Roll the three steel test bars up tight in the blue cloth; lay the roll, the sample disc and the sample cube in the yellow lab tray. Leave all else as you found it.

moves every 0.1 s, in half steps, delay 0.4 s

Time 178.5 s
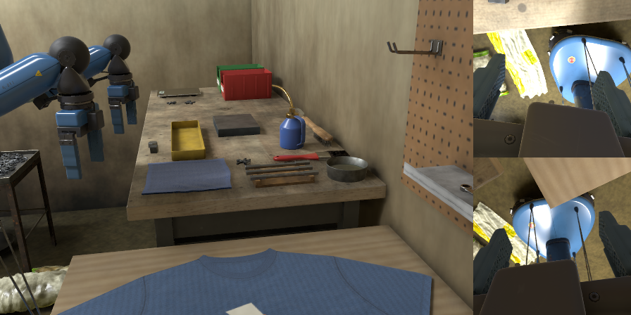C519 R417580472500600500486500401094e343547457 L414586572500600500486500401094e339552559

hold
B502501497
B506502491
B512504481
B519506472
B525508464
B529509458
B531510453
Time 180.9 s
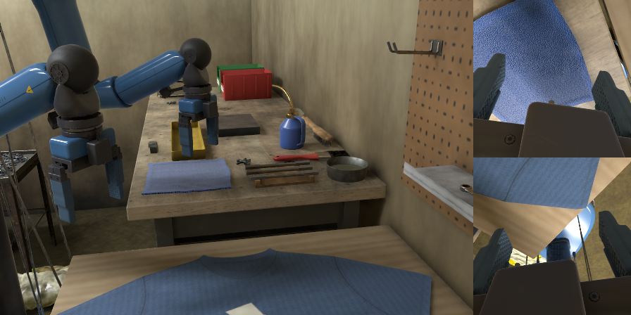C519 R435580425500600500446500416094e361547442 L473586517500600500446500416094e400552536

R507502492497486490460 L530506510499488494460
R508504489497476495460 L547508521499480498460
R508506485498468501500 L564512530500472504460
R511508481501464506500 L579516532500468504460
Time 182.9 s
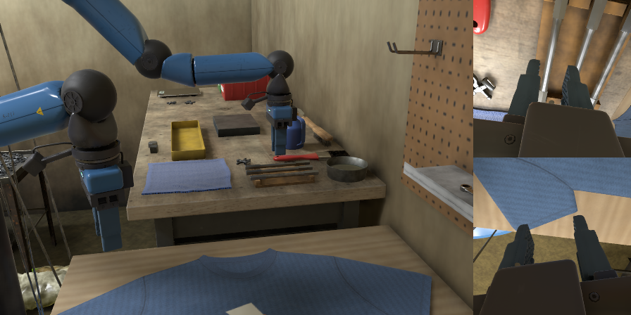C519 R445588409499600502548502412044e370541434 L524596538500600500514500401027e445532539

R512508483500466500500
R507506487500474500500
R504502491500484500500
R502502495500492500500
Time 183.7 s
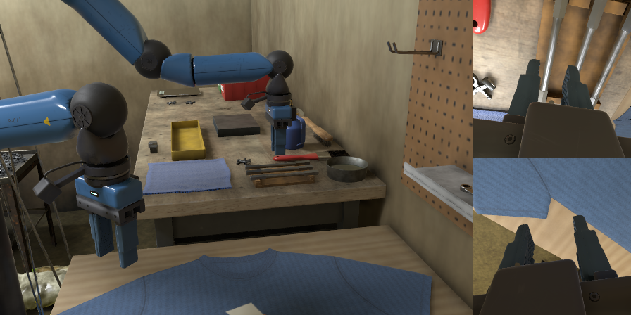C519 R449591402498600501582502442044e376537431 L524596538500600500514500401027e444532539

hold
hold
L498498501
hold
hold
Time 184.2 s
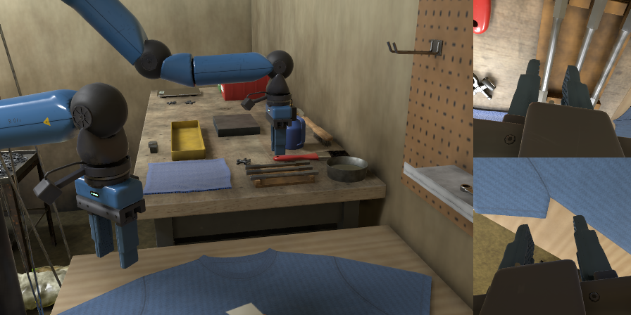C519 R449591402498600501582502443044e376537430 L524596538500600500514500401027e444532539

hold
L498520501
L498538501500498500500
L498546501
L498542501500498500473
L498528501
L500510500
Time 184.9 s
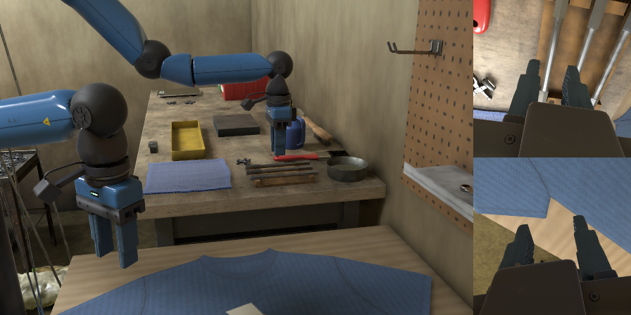C519 R449591402498600501582502443044e376537430 L524598538500600500514500401027e444532539

hold
hold
hold
hold
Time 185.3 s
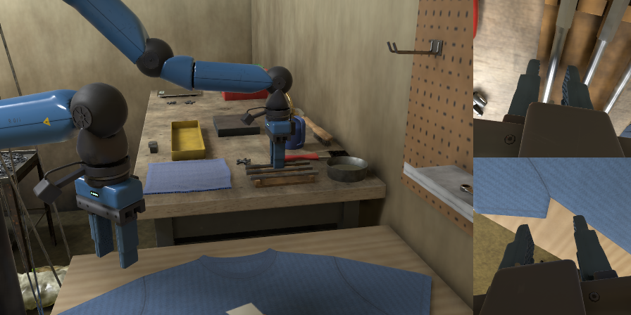C519 R449591402498600501582502443044e376537430 L523607538499600500516500401024e446531539

hold
L500482500
L496464500500502500500
L482454500500506500500
L467454501500512500500
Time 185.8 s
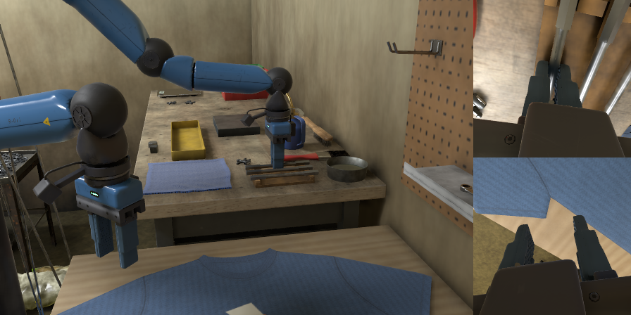C519 R449591402498600501582502443044e376537430 L524607538499600500516500401010e446531539

L466468499500524500500
L468488498500532500500
L463498498500536500500
L455500500500538500500
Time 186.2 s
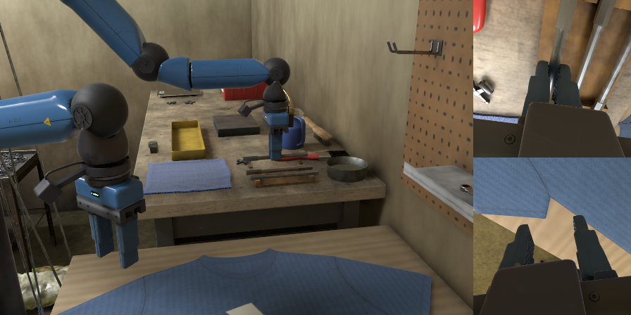C519 R449591402498600501582502443044e376537430 L521600538500600500512500401010e443533539

L451500500500538500500
L448502499500536500500
L450500498500536500500
L450500498501536502500
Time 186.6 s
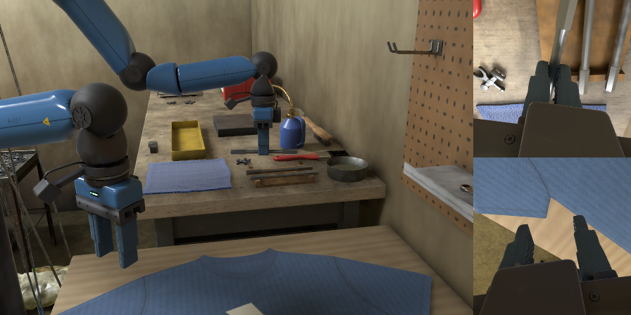C519 R449591402498600501582502443044e376537430 L513597538500600500488500401010e434539539

L450500498501536502500
L451502500500538500500
L451500500500538500500
L450500498500536500500
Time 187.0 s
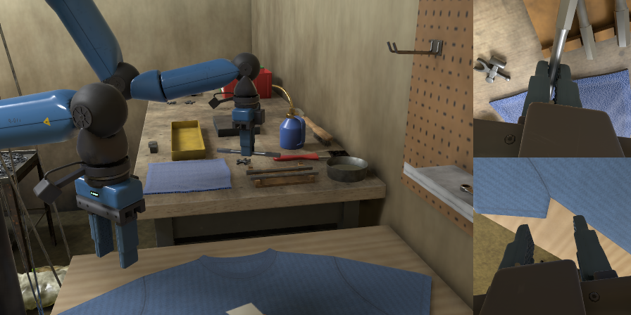C519 R449591402498600501582502443044e376537430 L502597538500600500460500408010e423545539

L450500498500536500500
L451500500500536500500
L451500500500536500500
L450500498501536502500
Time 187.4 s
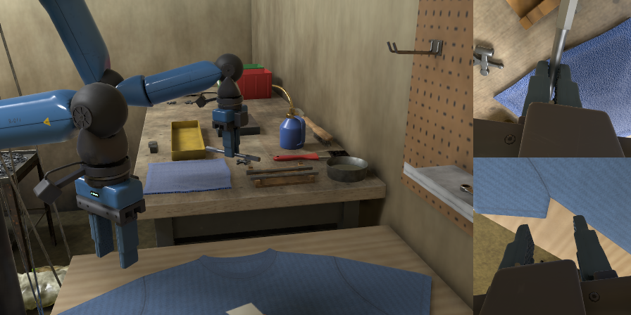C519 R449591402498600501582502443044e376537430 L491597537500600500436500423010e413549539

L450500498501536502500
L450502498500536500500
L450502498498538501500
L453500499498538501500
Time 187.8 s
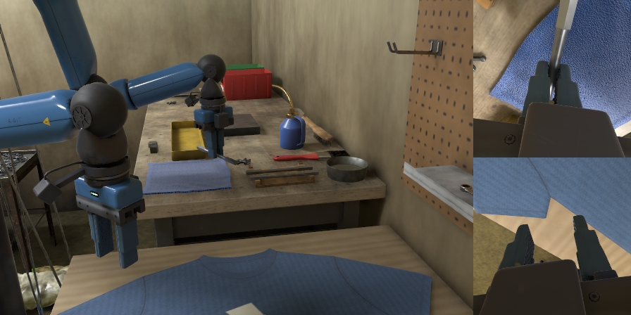C519 R449591402498600501582502443044e376537430 L480598537500600500417500444010e402552539

L458500501500536500500
L464506500500534500500
L472530498500522500500
L479552499500508500500
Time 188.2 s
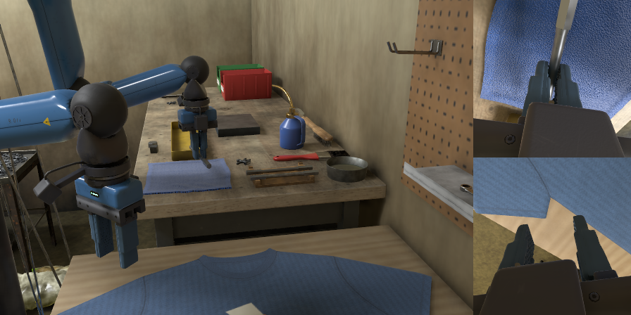C519 R449591402498600501582502443044e376537430 L470598537500600500405500470010e392553540

L488550499
L496536500500500500510
L500520500500500500505
L500508500
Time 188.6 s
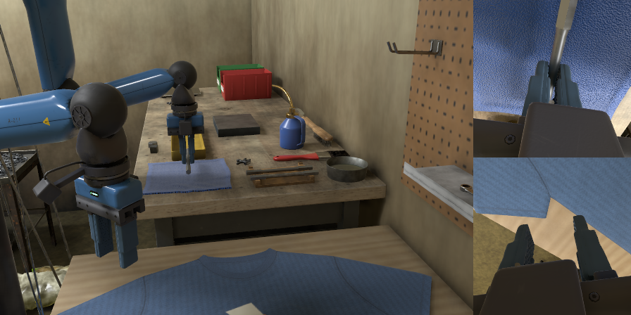C519 R449591402498600501582502443044e376537430 L462603537500600500401500490010e384553540

hold
hold
hold
hold
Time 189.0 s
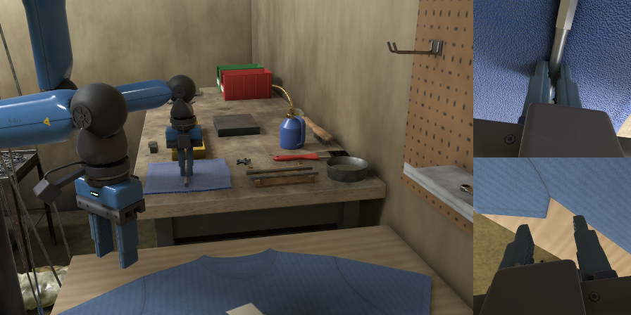C519 R449591402498600501582502443044e376537430 L461610537500600500400500490016e382553540

hold
L500482500
L503462501
L513446500
L525440496500498500512
L527458495500484500500
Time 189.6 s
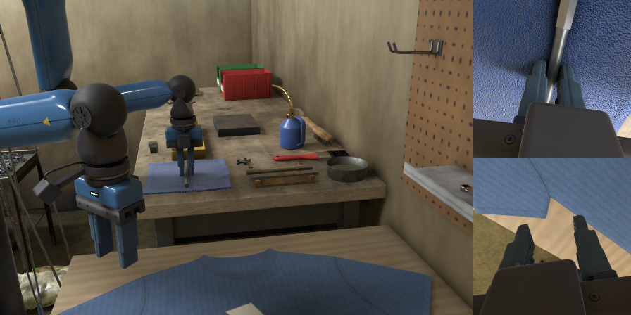C519 R449591402498600501582502443044e376537430 L461610536500600500400500490015e382553540

L525482496500470500500
L532494497500464500500
L542498495500462500500
L547500495500462500500
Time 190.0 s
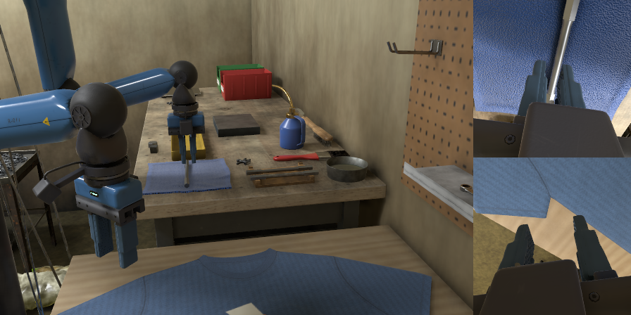C519 R449591402498600501582502443044e376537430 L464599536500600500401500490015e385553540

L550500493500462500500
L550498493500464500500
L550498493500464500500
L548498494500462500500
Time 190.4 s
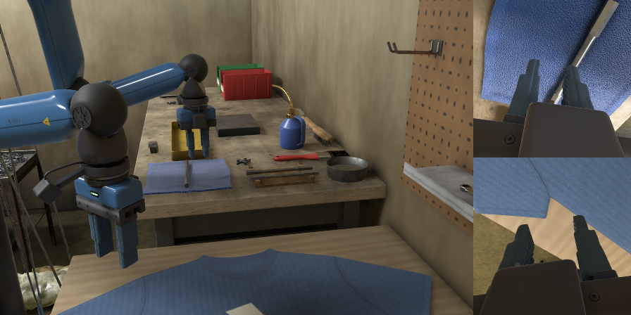C519 R449591402498600501582502443044e376537430 L472597535500600500406500465027e393553539

L548498494500462500500
L550500493500464500500
L550500493500464500500
L550498493500462500500
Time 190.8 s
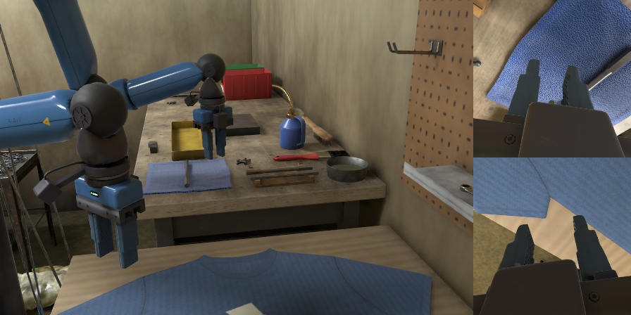C519 R449591402498600501582502443044e376537431 L483597534500600500420500440027e404551539

L551498495499462498500
L549498495499464498500
L548498494500464500500
L550498493502462499500
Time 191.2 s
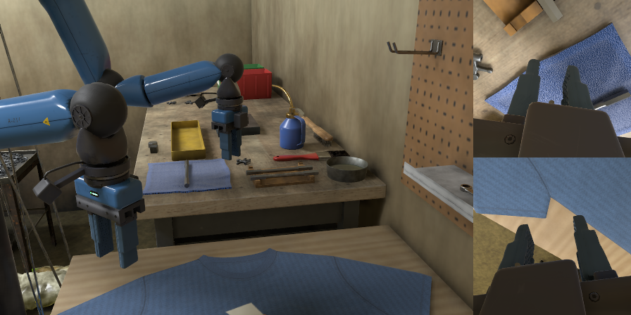C519 R449591402498600501582502443044e376537431 L494597532499600500440500420027e415548538

L548498494502462499500
R500500500 L548498494500464500500
L550498493499464498500
L548498494499464498500
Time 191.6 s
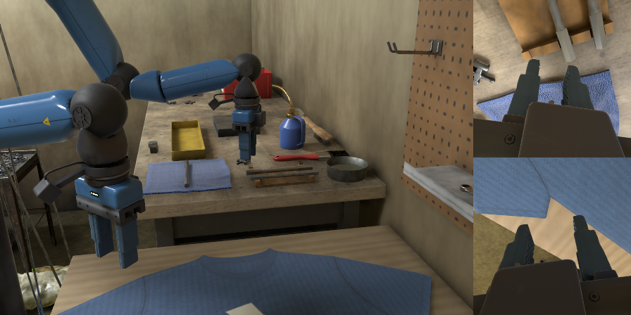C519 R449591402498600501582502443044e376537430 L505597531499600500466499406027e426544537

L545498495500466500500
L534498496500472500500
L523498497500482500500
hold
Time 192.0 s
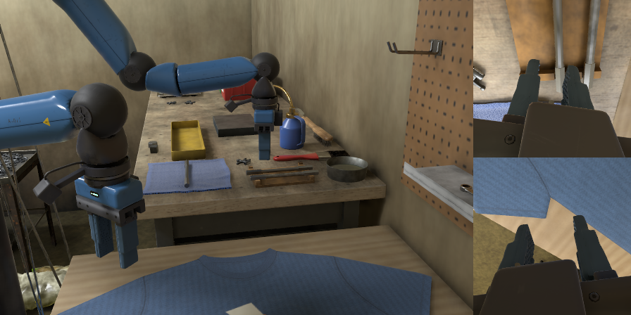C519 R449591402498600501582502443044e376537430 L516596530500600500494500400027e436538536

L502498499499498498500
hold
hold
L500520500
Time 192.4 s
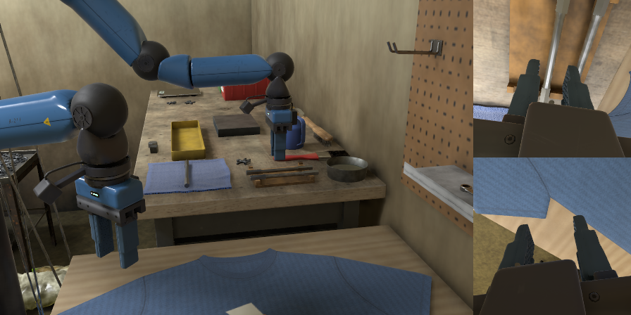C519 R449591402498600501582502443044e376537430 L524596529499600500515500401027e445532535

L500540500
L500544500
L500540500500500500473
L500526500
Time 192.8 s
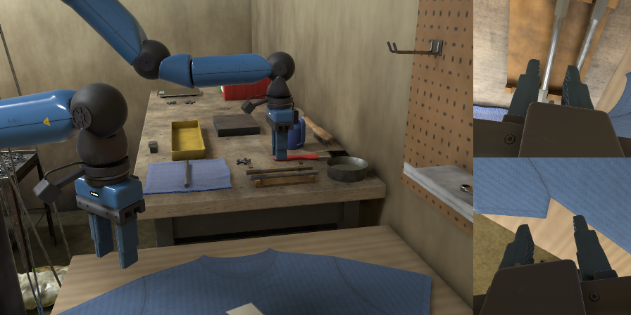C519 R449591402498600501582502443044e376537430 L524596529500600500516500401027e445532535

L500510500
L500502500
hold
hold
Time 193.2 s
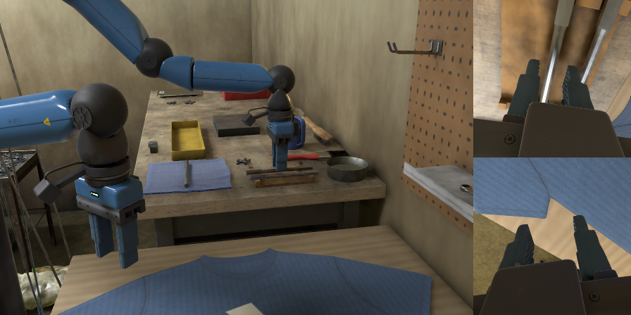C519 R449591402498600501582502443044e376537430 L524605529500600500516500401027e446530535

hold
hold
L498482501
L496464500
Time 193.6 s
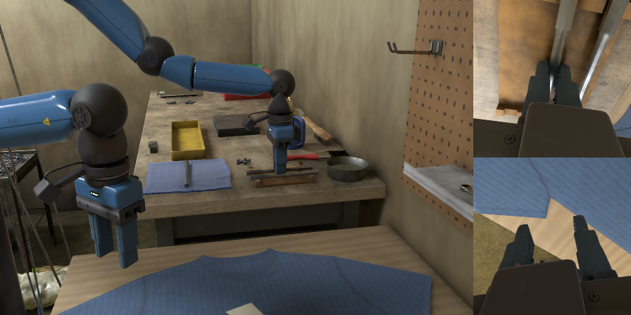C519 R449591402498600501582502443044e376537430 L524607529500600500516500401010e447529535

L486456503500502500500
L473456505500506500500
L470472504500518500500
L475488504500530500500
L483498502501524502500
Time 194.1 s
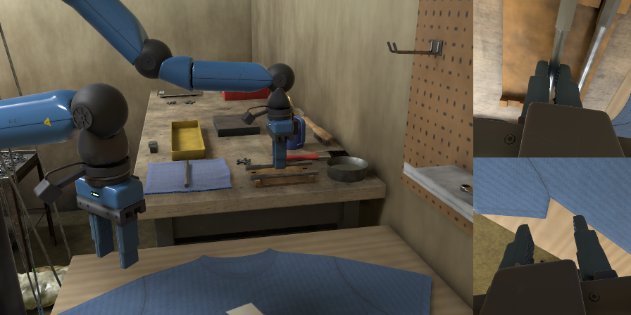C519 R449591402498600501582502443044e376537430 L524602529500600500515500401011e445531535

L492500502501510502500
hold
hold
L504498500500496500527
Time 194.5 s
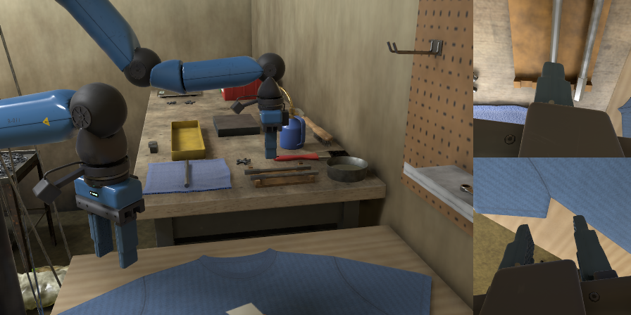C519 R449591402498600501582502443044e376537430 L518597529500600500500500400000e439536536

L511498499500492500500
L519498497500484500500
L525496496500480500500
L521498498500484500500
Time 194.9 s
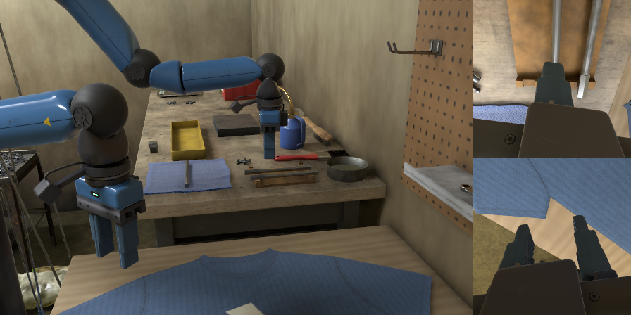C519 R449591402498600501582502443044e376537430 L518597529500600500498500400000e438537536

L515498499499488498500
hold
hold
hold
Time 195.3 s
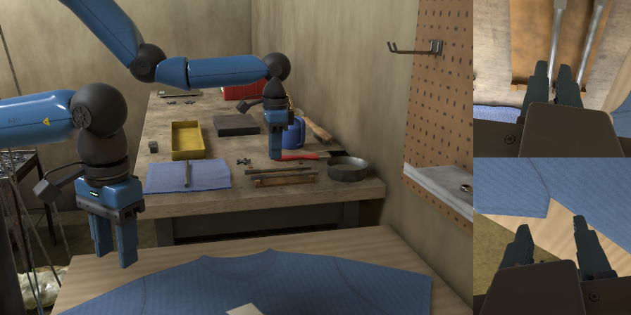C519 R449591402498600501582502443044e376537430 L522596529500600500510500400019e442534535

L501518502
L503538501500498500500
L503546501
L501542502500498500473
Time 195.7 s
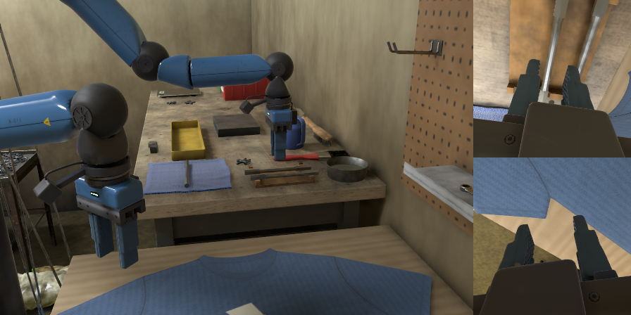C519 R449591402498600501582502443044e376537430 L523596529500600500514500401027e443532535

L500526500
L500510500
hold
hold
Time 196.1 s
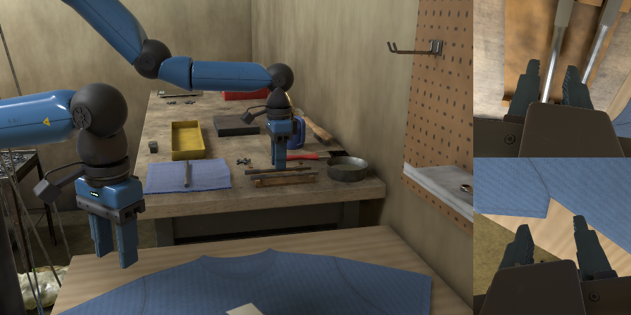C519 R449591402498600501582502443044e376537430 L524604529500600500515500401027e445531535

hold
hold
hold
hold
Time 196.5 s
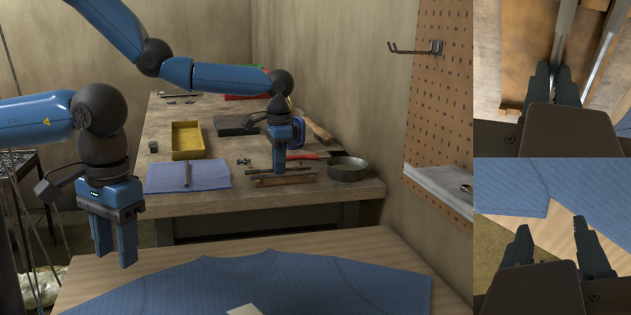C519 R449591402498600501582502443044e376537430 L524607529500600500515500401010e446530535

L498482501
L496464500
L486454503500502500500
L473456505500506500500
L472470503500518500500
L475486504500530500500
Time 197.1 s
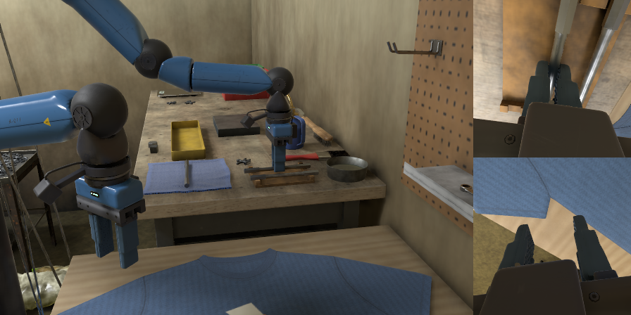C519 R449591402498600501582502443044e376537430 L524604529500600500515500401010e445531535

L470496504501536502500
L462500505500538500500
L456500506500538500500
L454500507500536500500
